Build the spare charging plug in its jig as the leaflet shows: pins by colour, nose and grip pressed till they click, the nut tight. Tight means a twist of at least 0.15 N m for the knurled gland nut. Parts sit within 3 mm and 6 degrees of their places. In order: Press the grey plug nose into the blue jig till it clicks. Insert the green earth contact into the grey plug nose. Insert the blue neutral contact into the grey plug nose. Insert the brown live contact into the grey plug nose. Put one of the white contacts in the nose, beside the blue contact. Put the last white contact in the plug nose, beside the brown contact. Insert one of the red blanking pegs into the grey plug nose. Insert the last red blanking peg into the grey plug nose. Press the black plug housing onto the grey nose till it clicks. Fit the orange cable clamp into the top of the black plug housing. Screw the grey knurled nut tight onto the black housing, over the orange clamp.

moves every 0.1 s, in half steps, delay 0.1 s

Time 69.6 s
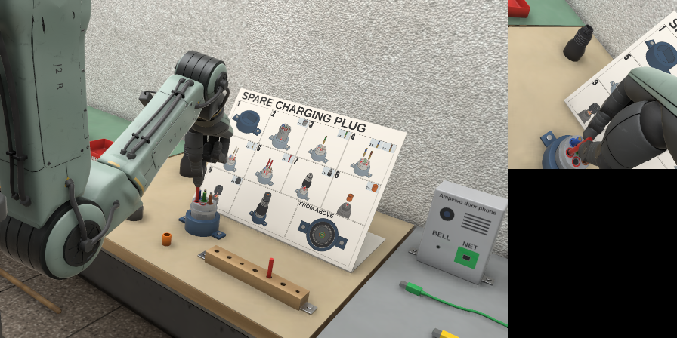C521 R486597476500600500518500598000t519545648i522567650m508554576r487551567e450579378

R500510500
R500512500
R500512500
R502510499502500499500
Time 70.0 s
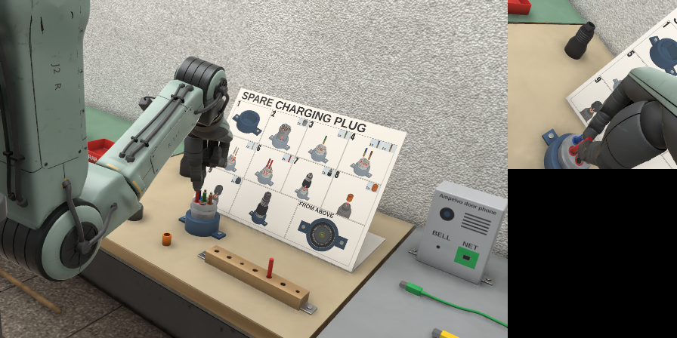C521 R486599476500600500518500598000t520545648i522567650m508554576r487551567e449579377

R502508499
R499506498
hold
hold
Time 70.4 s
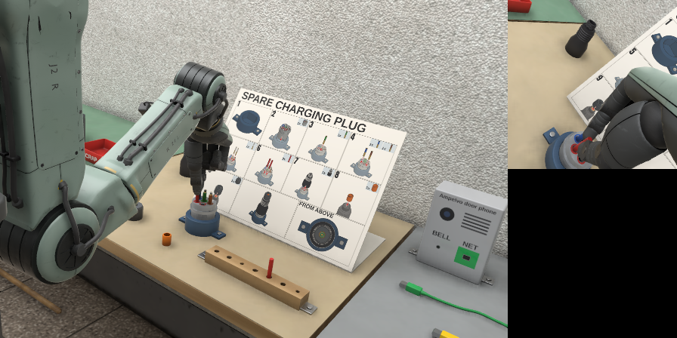C521 R486601476500600501518499598000t520545648i522567650m508554576r487551567e449579375

hold
Rt501505499i501495499
Rt500501500i500499500
Rt500499500i500501500
hold
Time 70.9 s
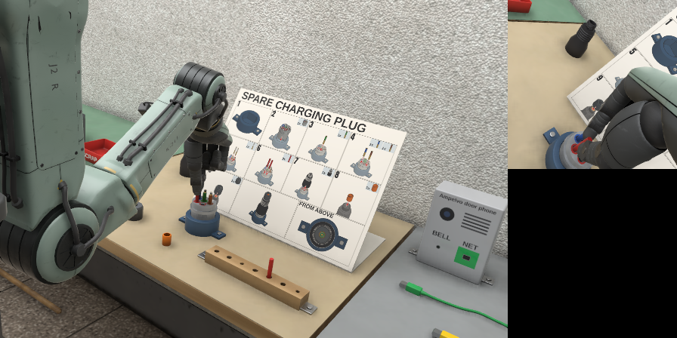C521 R486601476500600501518499598000t520544649i522568651m508554576r487551567e449579375

Rt500499499i500501499
Rt500499500
Rt500495500i499505500m500500501r500500501
Rt500495500i499506500m500500502r500498506
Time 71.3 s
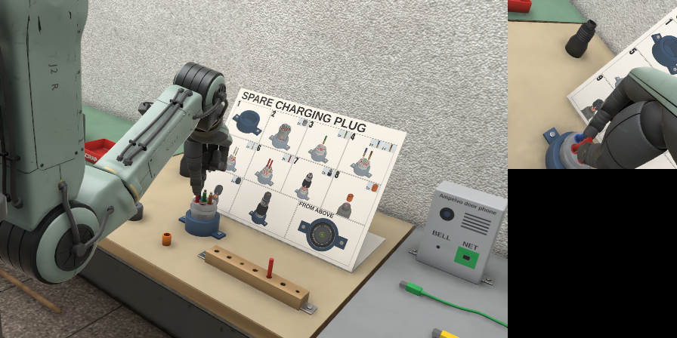C521 R486601476500600501518499598001t520542648i522569650m508554576r487551567e449579375

Ri499505500m500499509
Rt500499500i500502500m500499506r500499506
R502490499m500497506r500499507
R506472495m500498505r500499506
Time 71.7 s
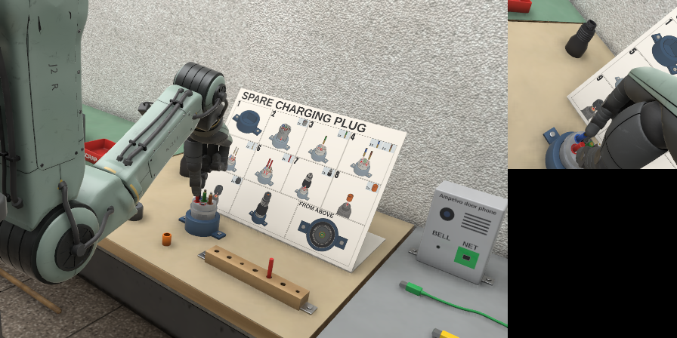C521 R486600476500600501518499598006t520538648i521574650m508552583r487549575e449579376

R520472477
R541490451r500500502
R557506430498500501500m500501502
R565512419
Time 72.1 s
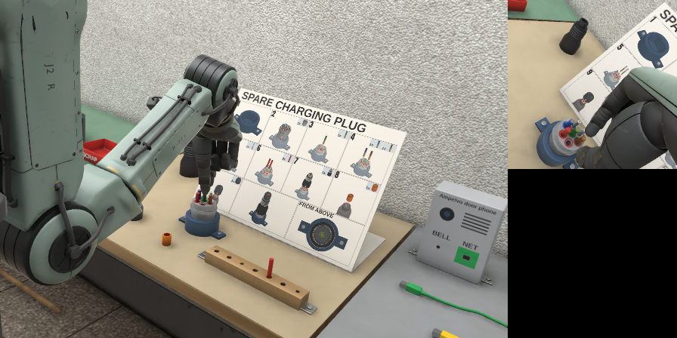C521 R494597466500600501518499598005t520538648i521574650m508551587r487548579e448579374

R567514418
R567514418m500501501
R567516418m500501501
R567516418
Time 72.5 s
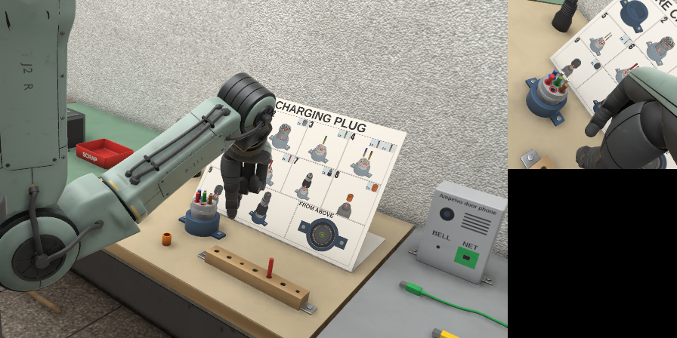C521 R509600448500600501518499598005t520538648i521574650m508552589r487549580e444579372

R568514420
R567514423
R553522436
R533536459
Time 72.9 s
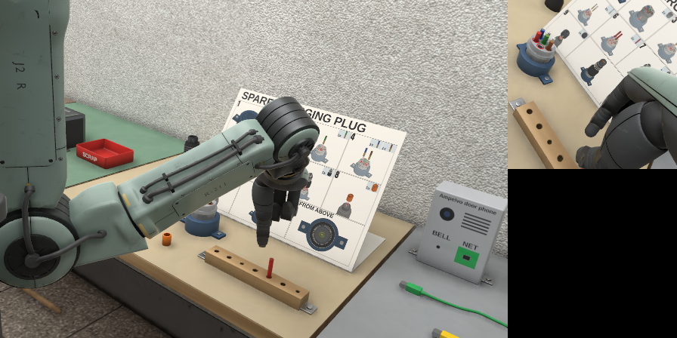C521 R522604432500600501518499598005t520538648i521574650m508552589r487549580e447579374

R517540480496500500500
R505536493
R502524499
hold
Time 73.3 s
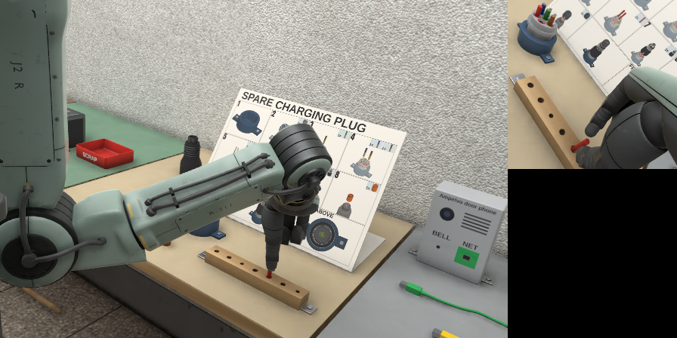C521 R525611429499600500518500598005t520538648i521574650m508552589r487549580e446579374

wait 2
Rt500503500i500497500
Rt500504500i500495500
Rt500504500
Rt500504500i501495500
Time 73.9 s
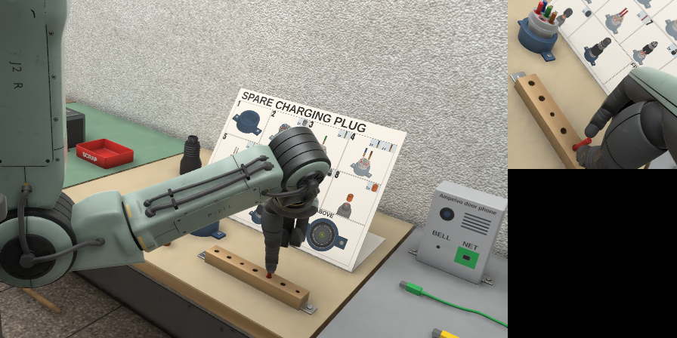C521 R525611429500600499518501598000t520542648i521570650m508552589r487549580e446579374

Rt500504500i501495500
Ri501495500
Rt500501499i500498499
Rt500505498i500495498m500500499r500500498
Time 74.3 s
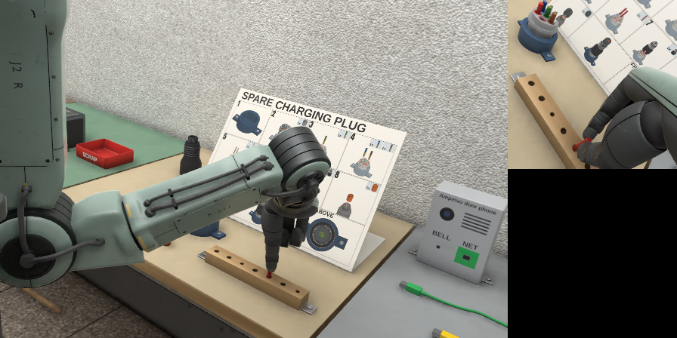C521 R525611429500600500518501598000t520543649i522567651m508552589r487549580e446579374

Rt501509497i501492497m500500496r500500496
Rt501510497i502491497
R500490500i502491497m500500496r500500496
R500472500m500500496r500500497
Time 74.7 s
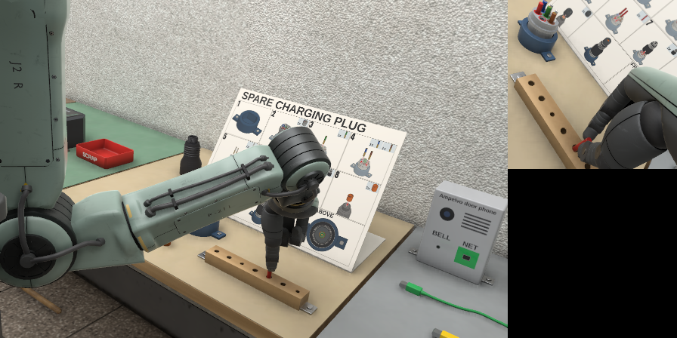C521 R524611429500600499518501598000t520544648i522567650m508552586r487549576e446579374

R498450501i501491497m500500496r500500497
R496430506m500500496r500501497
R483426524
R463434547500500500500m500500496r500501497
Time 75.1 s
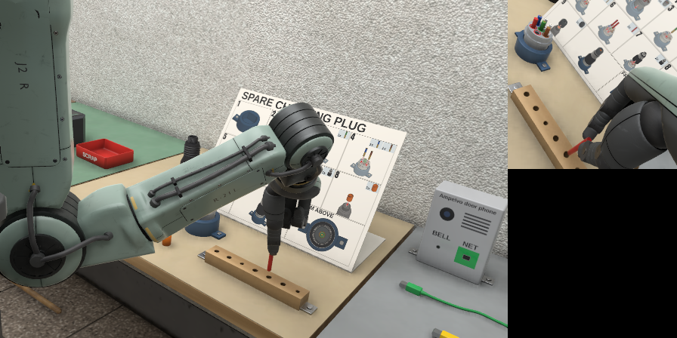C521 R524599430500600500518500598000t520545648i522566650m508552581r487549572e450579376

R448454566
R439474579m500500497r500501497
R436488583m500501498
R434494584503500501500
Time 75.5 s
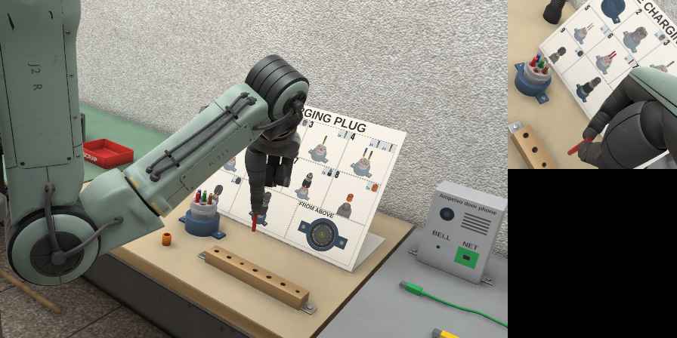C521 R512590445500600499518501598000t520545648i522567650m508552577r487550569e450579376

R434494584m500502499r500501499
R434492584
R437494580
R443496575
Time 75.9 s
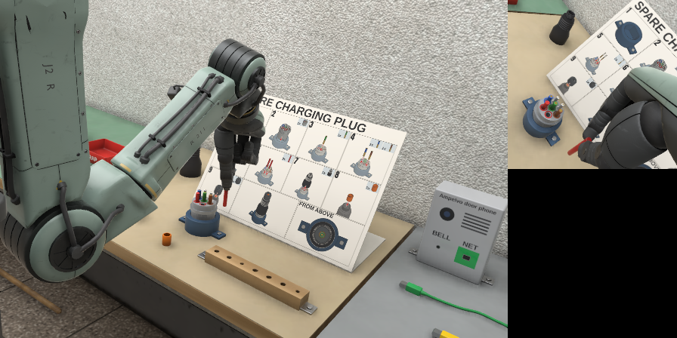C521 R497588463500600499518501598000t520545648i522567650m508554576r487551568e452579379

R457506557
R476522532
R489524514
R497514504
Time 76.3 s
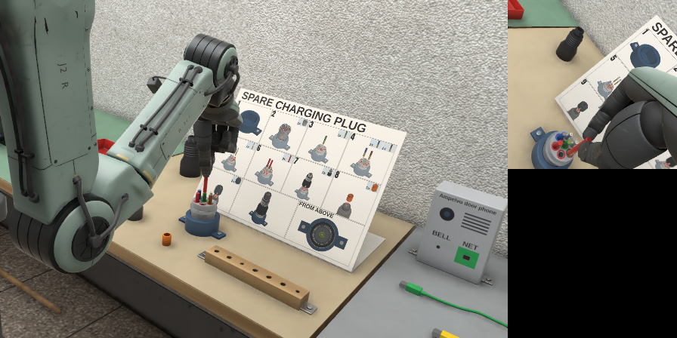C521 R489591474500600499518501598000t520545648i522567650m508555576r487551568e452579380

hold
hold
hold
R502502499
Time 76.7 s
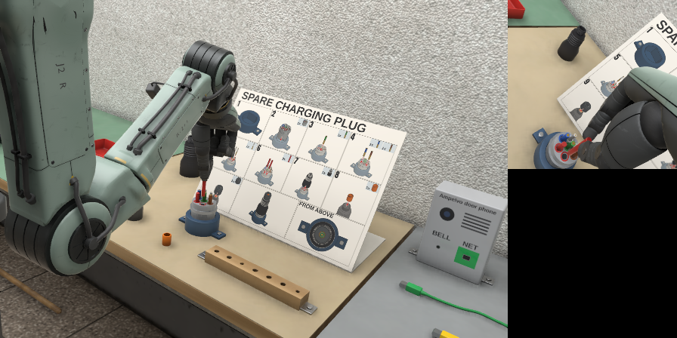C521 R489592474500600500518500598000t520545648i522567650m508555576r487551568e451579380

R504506500
R504508500502500499500
R503510501
R500512500
